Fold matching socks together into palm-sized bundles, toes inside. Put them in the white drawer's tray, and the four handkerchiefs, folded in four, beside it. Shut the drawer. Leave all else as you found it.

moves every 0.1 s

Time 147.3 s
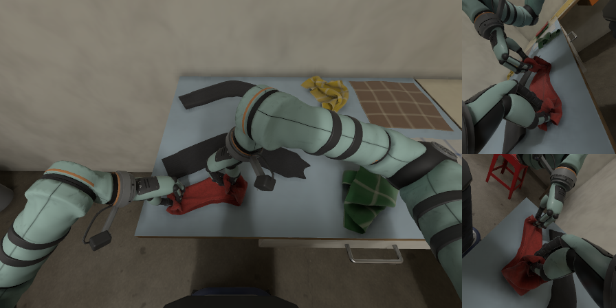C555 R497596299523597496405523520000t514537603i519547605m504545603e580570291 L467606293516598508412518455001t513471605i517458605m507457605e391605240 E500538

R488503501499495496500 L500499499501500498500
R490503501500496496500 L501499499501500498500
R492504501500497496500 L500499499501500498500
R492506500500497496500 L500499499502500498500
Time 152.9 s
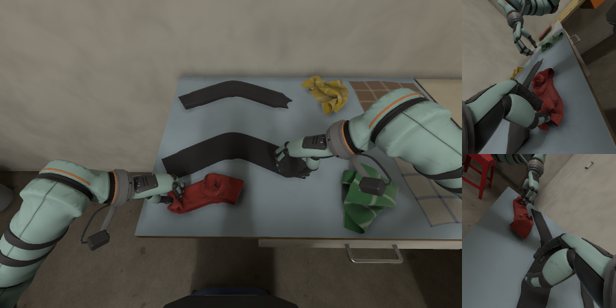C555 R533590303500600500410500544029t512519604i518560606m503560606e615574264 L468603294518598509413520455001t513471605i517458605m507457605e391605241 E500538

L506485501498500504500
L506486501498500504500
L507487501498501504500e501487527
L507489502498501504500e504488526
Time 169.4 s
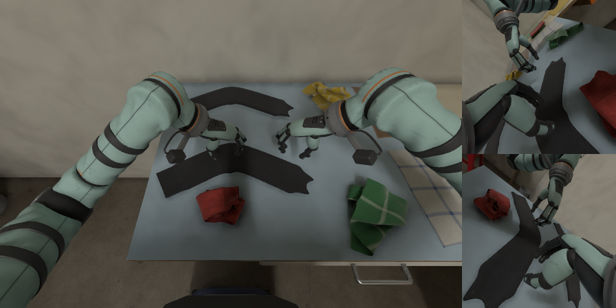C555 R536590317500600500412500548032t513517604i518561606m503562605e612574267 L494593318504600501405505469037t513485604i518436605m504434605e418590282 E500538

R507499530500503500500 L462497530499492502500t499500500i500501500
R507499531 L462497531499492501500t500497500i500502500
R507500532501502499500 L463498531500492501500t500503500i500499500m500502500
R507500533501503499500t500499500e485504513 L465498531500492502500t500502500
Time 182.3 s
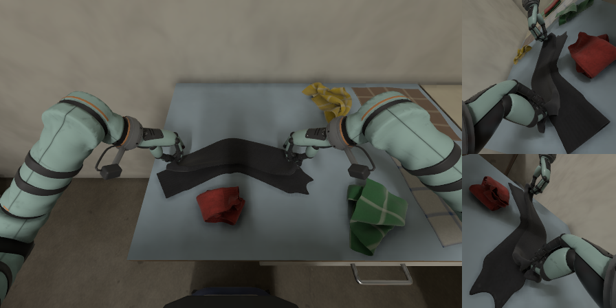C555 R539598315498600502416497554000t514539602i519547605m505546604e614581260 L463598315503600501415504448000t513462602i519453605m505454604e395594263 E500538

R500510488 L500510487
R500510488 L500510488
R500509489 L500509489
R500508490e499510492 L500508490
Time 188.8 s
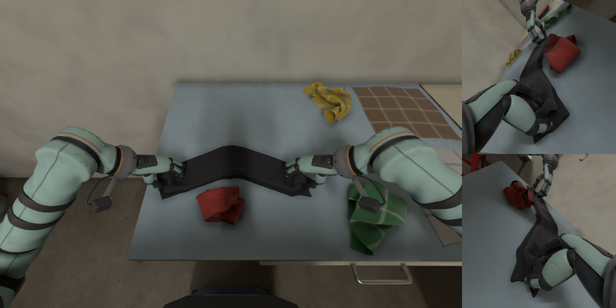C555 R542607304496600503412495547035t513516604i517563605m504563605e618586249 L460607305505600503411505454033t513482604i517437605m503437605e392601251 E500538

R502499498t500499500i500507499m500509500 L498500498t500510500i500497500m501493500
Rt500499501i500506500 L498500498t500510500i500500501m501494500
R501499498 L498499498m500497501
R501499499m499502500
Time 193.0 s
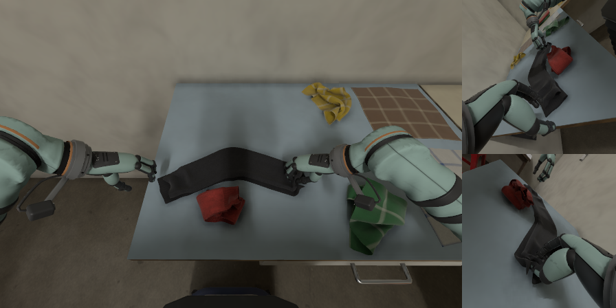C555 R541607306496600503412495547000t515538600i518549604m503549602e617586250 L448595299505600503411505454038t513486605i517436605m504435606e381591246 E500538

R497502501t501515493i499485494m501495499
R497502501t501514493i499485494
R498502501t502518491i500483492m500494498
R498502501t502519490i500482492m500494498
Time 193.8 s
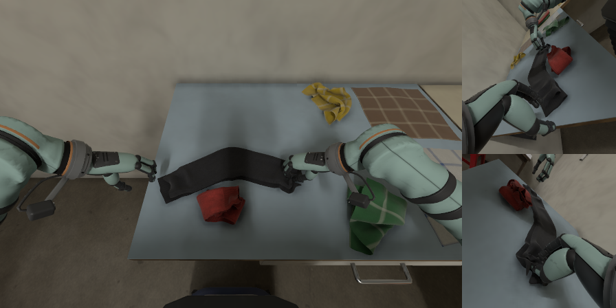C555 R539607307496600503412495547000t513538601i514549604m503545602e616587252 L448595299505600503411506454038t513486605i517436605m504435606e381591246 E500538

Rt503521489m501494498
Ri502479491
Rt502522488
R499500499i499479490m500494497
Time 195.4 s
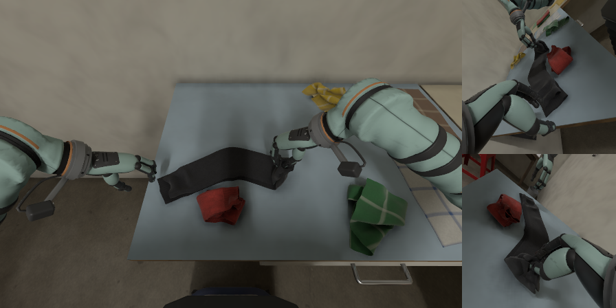C555 R529593310507600497409507542000t516538602i519549606m505543604e609575271 L448595299505600502411505454038t513486605i517436605m504435606e381591245 E500538

R486492504499498497500
R485493504499499498500t501525485
R486494504499499497500
R490495502499499498500
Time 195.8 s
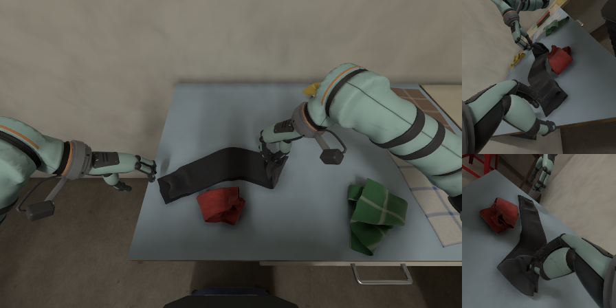C555 R523591312512599495409513539000t516538602i519549606m505543604e603571278 L448595299505600502411505454038t513486605i517436605m504435606e381591245 E500538

R496497500
hold
hold
hold
hold
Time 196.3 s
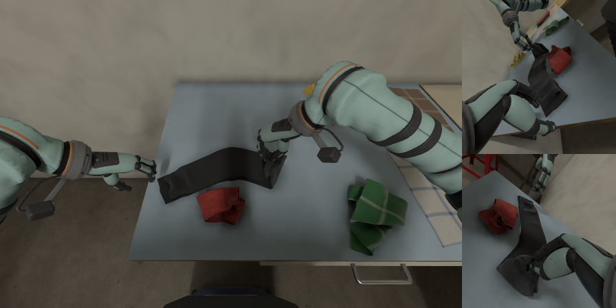C555 R523591312512599495409512539000t516538602i519549606m505543604e602570279 L448595299505600502411505454038t513486605i517436605m504435606e381591245 E500538

hold
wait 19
R498499500500499498500
R494500501499499497500
R490501503498500496500
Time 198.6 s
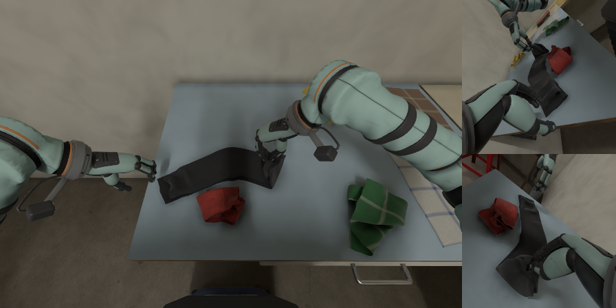C555 R521591313514599495409515538000t516538602i519549606m505543604e600570281 L448595299505600502411505454038t513486605i517436605m504435606e381591245 E500538

R487501504498500495500
R485502505499500495500
R484503506499500495500
R483504505498500495500e476500513
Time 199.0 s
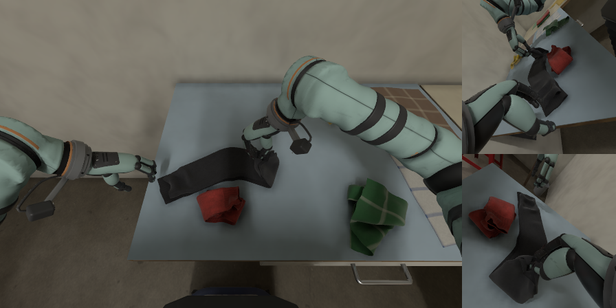C555 R515593315522597492410523538000t516538602i519549606m505543604e592567287 L448595299505600502411505454038t513486605i517436605m504435606e381591245 E500538

R484505505498500495500
R487505504498500495500
R489505503499499495500
R491509502499499496500
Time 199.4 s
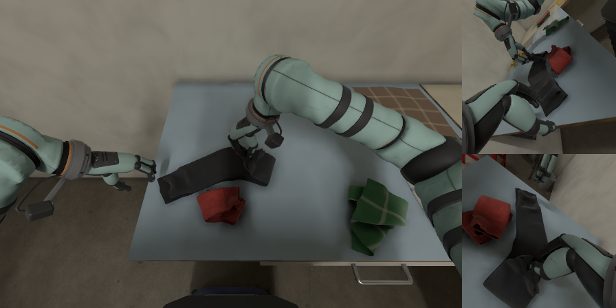C555 R509595317530595488412532536000t516538602i519549606m505543604e583566291 L448595298505600502411505454038t513486605i517436605m504435606e381590245 E500538

R494512502498500496500
R495514502498500496500
R495515502499500496500
R496512501499500497500
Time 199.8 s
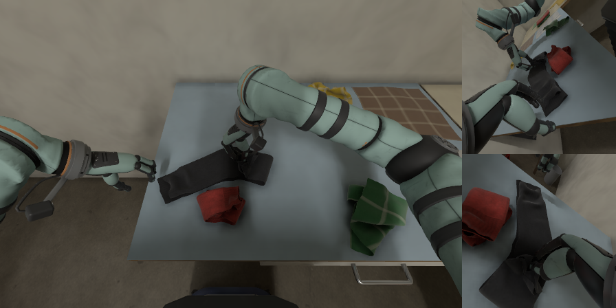C555 R507602319536592485415539535000t516538602i519549606m505543604e578567292 L448595298505600502411505454038t513486605i517436605m504435606e381590245 E500538

R498508499499500497500
R500503499
hold
R501499499
hold
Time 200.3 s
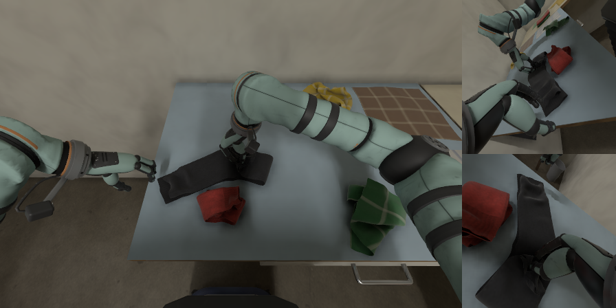C555 R506605319539591484416542535000t516538602i519549606m505543604e576568293 L448595298505600502411506454038t513486605i517436605m504435606e381591245 E500538

hold
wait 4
R501498499501500502500t501523487i497478489
R500498499502500504500t499511495i498486494m499499499
R499498499502500505500t497496501i499498499m499505501
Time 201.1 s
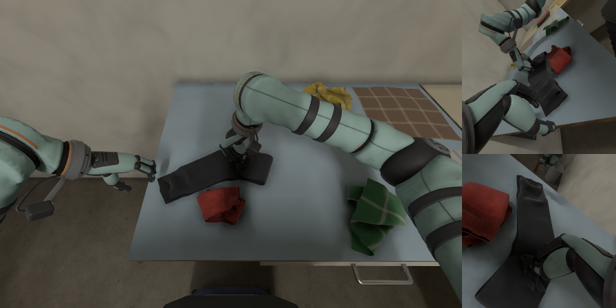C555 R506605319536592486415539535000t516538602i519549606m505543604e577569292 L448595298505600502411506454038t513486605i517436605m504435606e381591245 E500538

R497498499502500506500t497492502i499500499m499506501
R496499500503500507500t496486502i499504499m499511502
R495499500503500507500t497490501i499503499m499506501
R496498499503500507500t499490500i500507500m499507500
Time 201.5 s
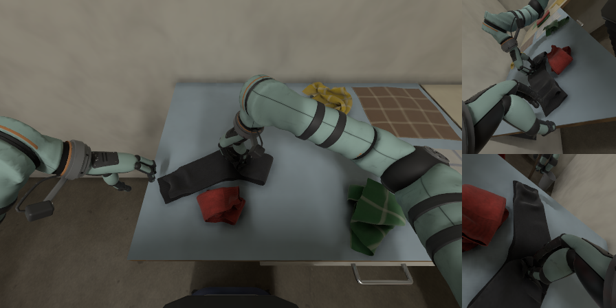C555 R503605319527596490411529537012t512527604i518551605m503552605e579573290 L448595298505600502411506454038t513486605i517436605m504435606e381591245 E500538

R496498499503500508500t500498500i500503500m500501500e502515493
R497498500503500508500t501496500i500505501m500504500
R498498500503500508500
R498498500504500509500t500496500i500504500m500504500
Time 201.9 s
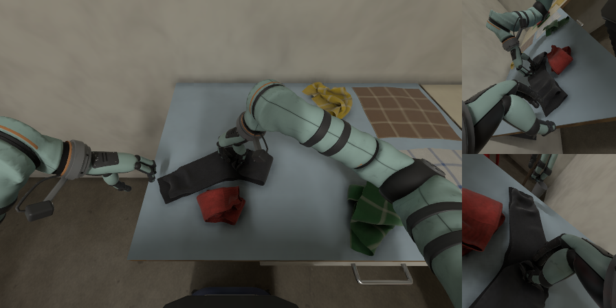C555 R501604320515599494409516538021t513522604i518556605m503556605e581578287 L448595298505600502411506454038t513486605i517436605m504435606e381591245 E500538

R498498500504500509500t500498500
R497498500503500508500t500497500i500504500m500504500
R496499501503500508500
R495499501503500506500
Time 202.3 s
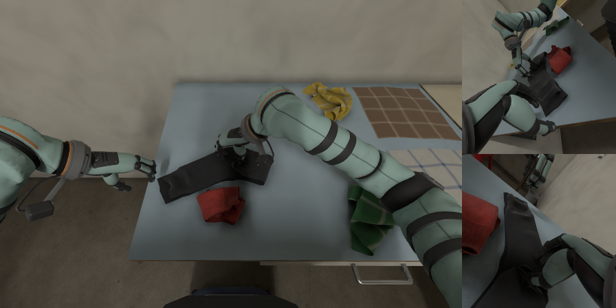C555 R499604320502600499408502538028t513519604i518560605m503560605e582584284 L448595298505600502411506454038t513486605i517436605m504435606e381591245 E500538

R493499502502500505500
R493499502502500504500
R493498502501500503500
R496494501
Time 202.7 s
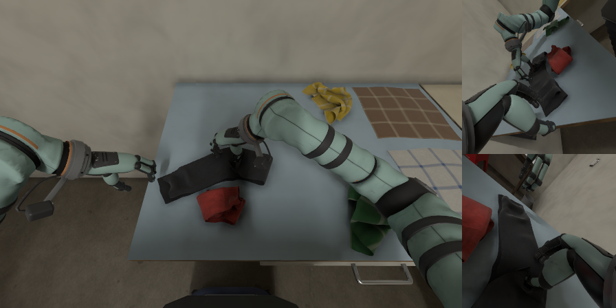C555 R496604322497600502408496538029t513519604i518561605m503561605e581586283 L448595298505600502411506454038t513486605i517436605m504435606e381591245 E500538

R498490500
R499485499
R500483499
R502488498
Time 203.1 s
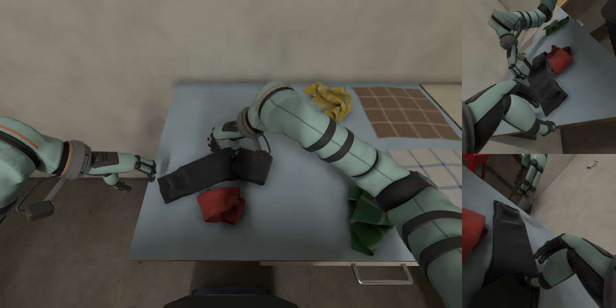C555 R495599322496600502408496538029t513519604i518561605m503561605e580583285 L448595298505600502411506454038t513486605i517436605m504435606e381591245 E500538

R505494497
R512497495
R519498493
R525498491e519505489
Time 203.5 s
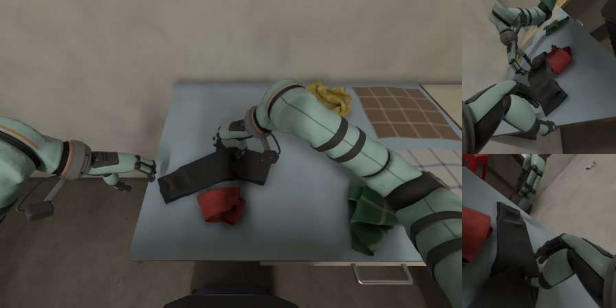C555 R500598320496600502408496538029t513519604i518561605m503561605e585582283 L448595298505600502411506454038t513486605i517436605m504435606e381591245 E500538

R528498490e522504486
R530499489500500500500
R530499488
R528499488
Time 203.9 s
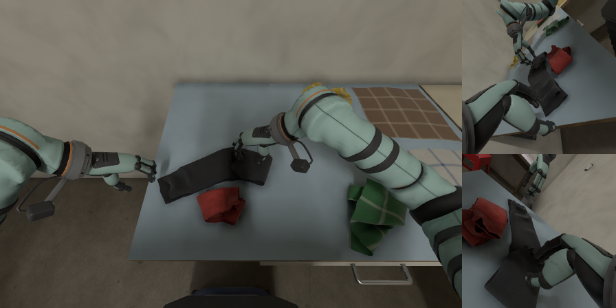C555 R512598316496600502408495538030t513519604i518561605m503561605e596583277 L448595299505600502411506454038t513486605i517436605m504435606e381591245 E500538

R525498491
R519499493
R512499495
R506499497
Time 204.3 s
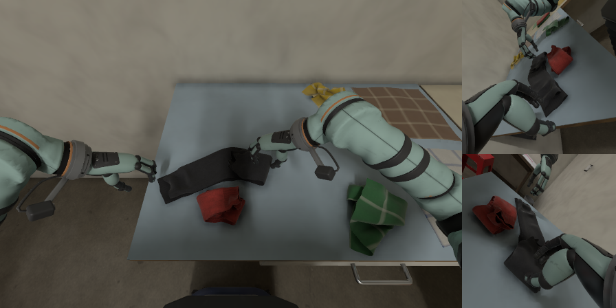C555 R521598313496600502408495538030t513519604i518561605m503561605e603582271 L448595299505600502411506454038t513486605i517436605m504435606e381591245 E500538

hold
hold
R500498499
hold
R500500499
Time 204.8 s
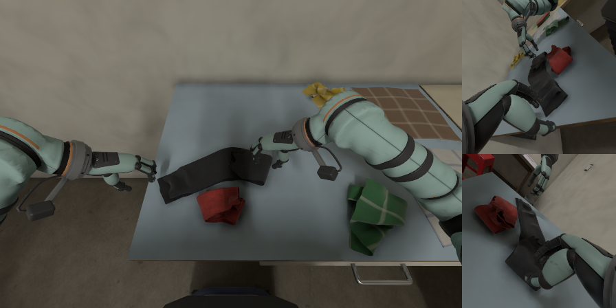C555 R521598313496600502408496538030t513519604i518561605m503561605e604582271 L448595299505600502411505454038t513486605i517436605m504435606e381591245 E500538

R500503500501500501500
R500506501501499502500
R499509501501499502500
R499510500501500502500e496515493
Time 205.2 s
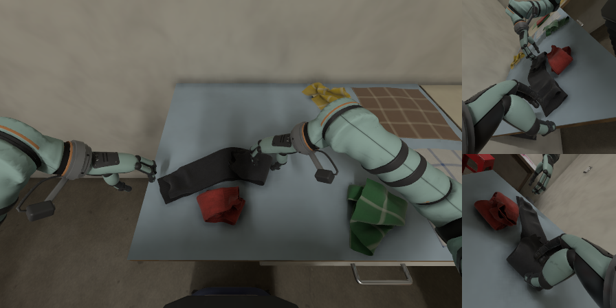C555 R521602313494600503408493537030t513519604i518561605m503561605e603585269 L448595299505600502411505454038t513486605i517436605m504435606e381591245 E500538

R499511500501500502500
R499511500501499502500
R500509501501499502500
R500507500
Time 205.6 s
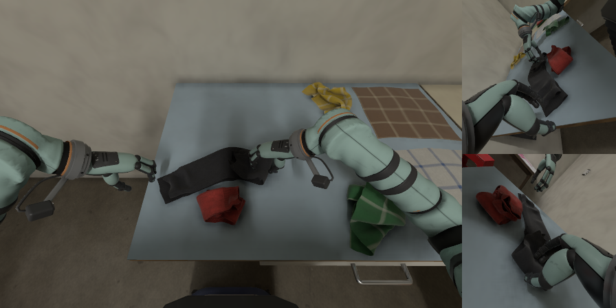C555 R520606314490599504407489536029t513519604i518560605m503560605e602590266 L448595299505600503411505454038t513486605i517436605m504435606e381591246 E500538

R500504500501500501500
R500503500
R500503500500500500500
hold
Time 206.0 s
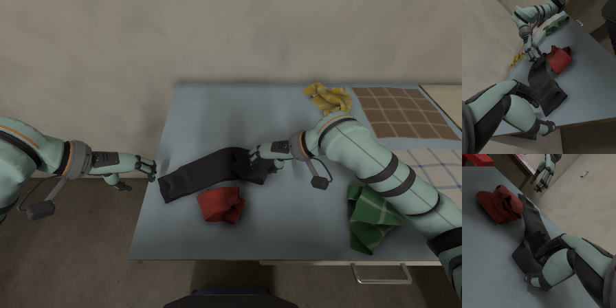C555 R520607314489599505408488536028t513519604i518559605m503559604e602591266 L448595299505600503411505454038t513486605i517436605m504435606e381591246 E500538

hold
R500502500t500503500i500499500m500501501
R499502501t501510498i500494499m500498500
R498502501t502521494i500487497m500495499
Rt503530488i499481494m500491498
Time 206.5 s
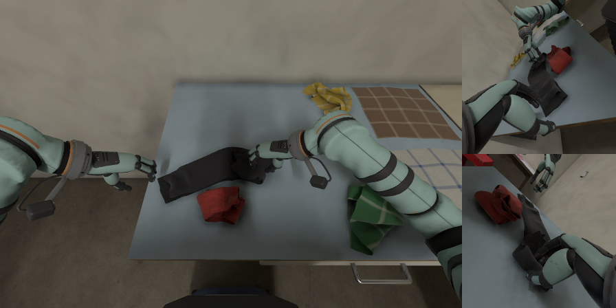C555 R519607315489599505408488536017t513527603i518556604m503557604e602591266 L448595299505600502411506454038t513486605i517436605m504435606e381591246 E500538

R499502500t503526488i499481493m500491497
R499502500t502518491i499484494m500492498
R499502500t502517492i500484494
Rt503518491i500483493m501493498
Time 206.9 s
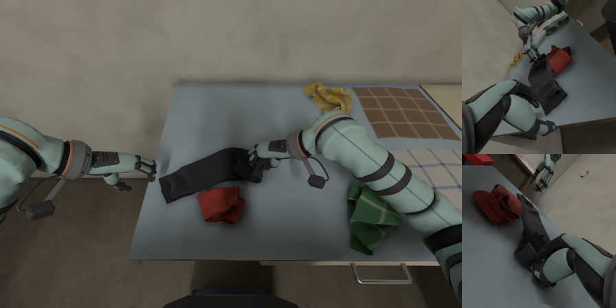C555 R519607315489599505408488536003t513536600i517551604m503552603e601591267 L448595299505600503411506454038t513486605i517436605m504435606e381591246 E500538

R499502500t503519491i500482493m501492498
R498502500t502520490
R498502500t502520490i497482493
R498502499t501521489m500491497
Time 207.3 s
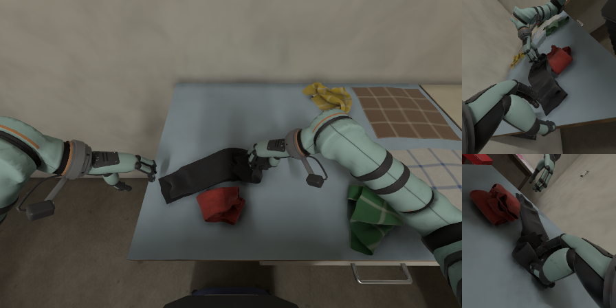C555 R518607315489599505408488536002t515536601i521550604m504551604e600591267 L448595299505600502411505454038t513486605i517436605m504435606e381591246 E500538

Ri496482492
Rt503522489
Ri501480492
R500502500
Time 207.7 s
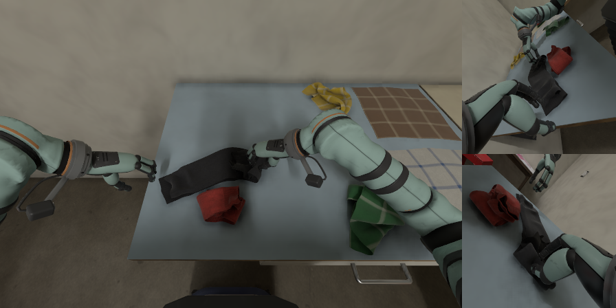C555 R518607315489599505408488536002t513536601i514550604m504550604e600591267 L448595299505600503411506454038t513486605i517436605m504435606e381591246 E500538

Rt504523488i502480491m500491496
R499500499499499499500i499479490
R498497499499497497500t502524487
R497491500499496496500
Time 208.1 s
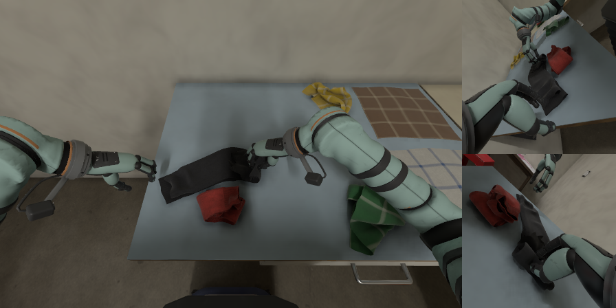C555 R517606315491599504407490534002t514536602i518550605m503550604e600590269 L448595299505600502411505454038t513486605i517436605m504435606e381591246 E500538

R495485501499496496500
R494482501499495496500
R493482501499495496500m501490496
R492485501499495496500
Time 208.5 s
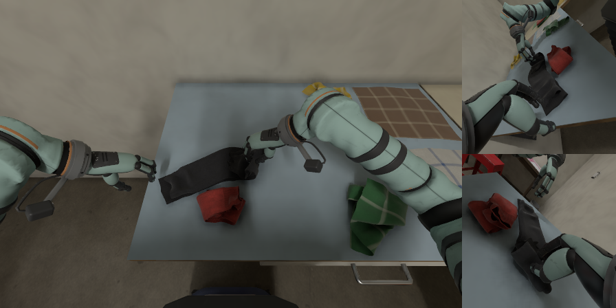C555 R515599316497600502404496528002t514536602i518550605m503550604e597583276 L448595298505600503411505454038t513486605i517436605m504435606e381591245 E500538

R492488501499495496500
R491488501499494497500i499478490
R489488501499494497500
R489489501499494496500
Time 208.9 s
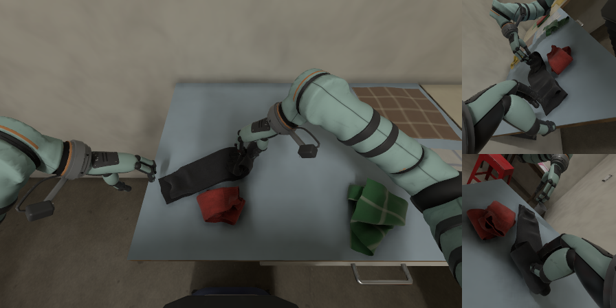C555 R510595317502600500402502519001t514536602i517550605m503549604e592577282 L448595298505600502411505454038t513486605i517436605m504435606e381591245 E500538

R488490501500493495500t503525487
R486490501500493496500
R487491501500494496500t503525486e480493512
R492495500500496497500t503525486i500477489m501490495e486497507
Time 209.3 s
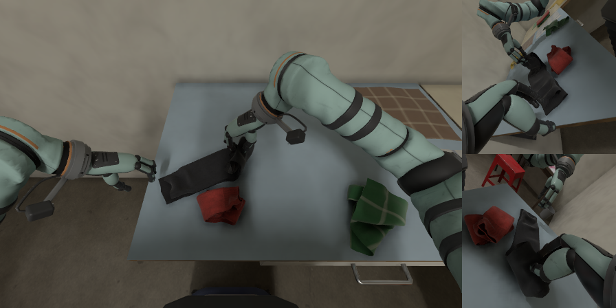C555 R505591318509600500401509509001t514536602i517551606m503549604e585572288 L448595298505600502411505454038t513486605i517436605m504435606e381591245 E500538

R497497500
hold
hold
R497499498500497498500
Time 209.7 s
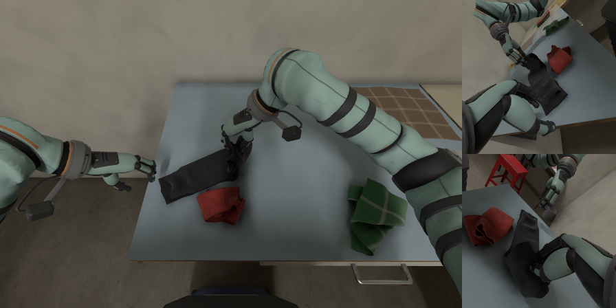C555 R504591318510599500401510508001t515536602i517551606m503548604e584571289 L448595298505600503411506454038t513486605i517436605m504435606e381591245 E500538

R493499498500494496500
R488499498500493495500
R483500497500492494500
R482500497500491493500
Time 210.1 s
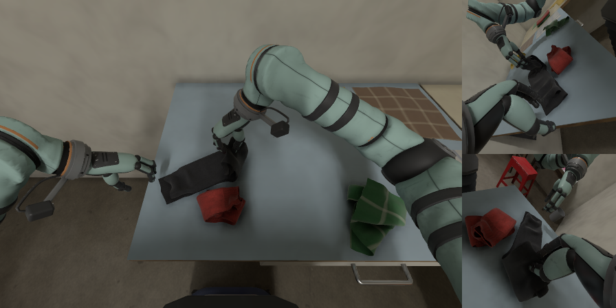C555 R499591318518598501402518497001t515536602i517551605m503548604e576568293 L448595298505600502411505454038t513486605i517436605m504435606e381591245 E500538

R483500497500490493500
R485501496501491494500
R487502495502492494500
R488505494502493494500
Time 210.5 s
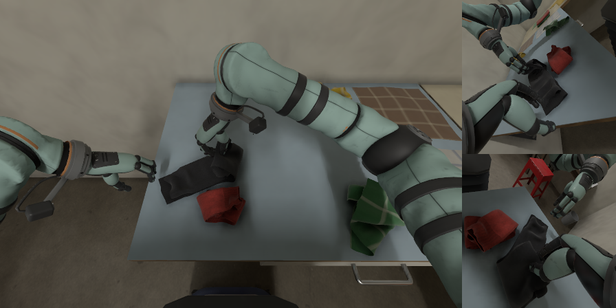C555 R492592316528596505405528484001t515536602i517550605m503548604e567564296 L448595298505600502411505454038t513486605i517436605m504435606e381591245 E500538

R489508493501493495500t502526485
R490509493501493495500
R492510494502493495500
R493512495502494495500
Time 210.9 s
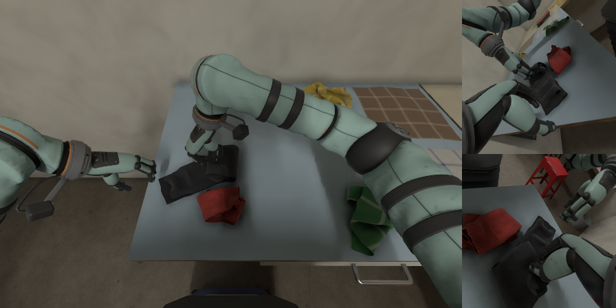C555 R488597314535593510410536474001t516536603i517550605m503547604e560564296 L448595298505600502411505454038t513486605i517436605m504435606e381591245 E500538

R494513496502496494500
R495512496502497495500
R496510497502497496500
hold
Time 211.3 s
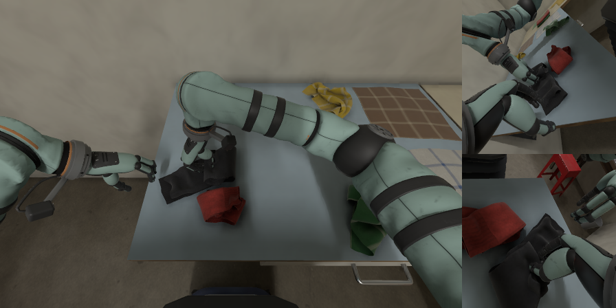C555 R485603313542590515415544471001t516536603i517550605m503547604e554565296 L448595298505600502411506454038t513486605i517436605m504435606e381591245 E500538

R501500498
R501499498500500500500
hold
Rt501526486
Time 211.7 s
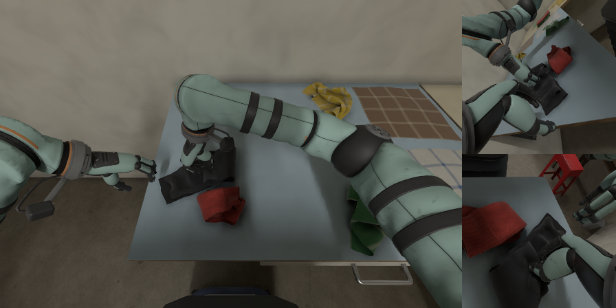C555 R485603313542590515416545470001t516536603i517550605m503547604e554565296 L448595298505600502411506454038t513486605i517436605m504435606e381591245 E500538

R501498499499500502500t500520490i500481492m500493497
R500498499499500504500t498506498i501491497m500499500
R499499498498500505500t497494502i501500500m500503501
R498499497498500506500t497493502
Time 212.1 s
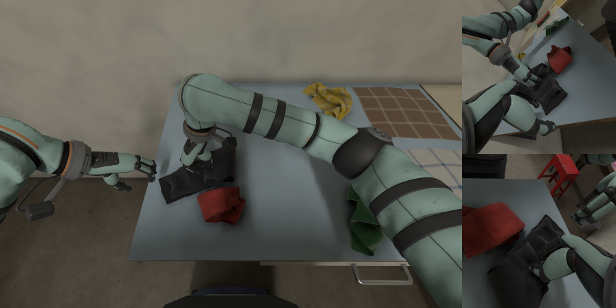C555 R484603313538592513414540469004t515533603i518550606m503549605e555567296 L448595298505600502411506454038t513486605i517436605m504435606e381591245 E500538

R498499496498500507500t497489501i500504499m500506500e503513496
R498498496498500507500t498494500i500501499m500502500
R498498496497500507500t498489500i500506500m500506500
R497499497497500507500t500498500i500502500m500502500
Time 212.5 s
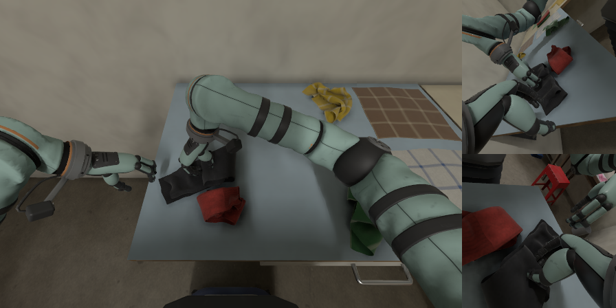C555 R483603312528596510410529468016t512524605i518553605m503553605e557571294 L448595298505600502411506454038t513486605i517436605m504435606e381591245 E500538

R498499498497500508500t500496500i500505500m500505500
R498498498497500508500t501500500i500502500m500502500
R499498498497500508500t501498500i500504500m500504500
R499498498497500508500m500502500
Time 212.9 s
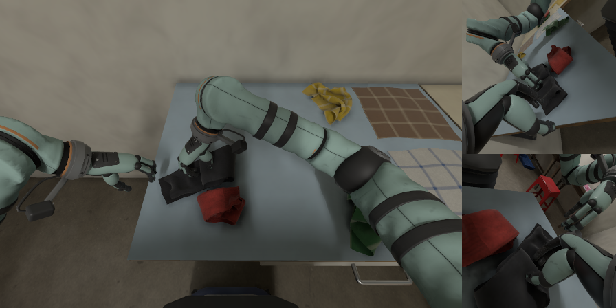C555 R481603311516599505407517467024t512521605i518557605m503557605e559576292 L448595298505600502411506454038t513486605i517436605m504435606e381591245 E500538

R499498498498500508500t500497500i500504500m500503500
R498498498498500508500
R496498497498500506500m500502500
R493498496498500505500
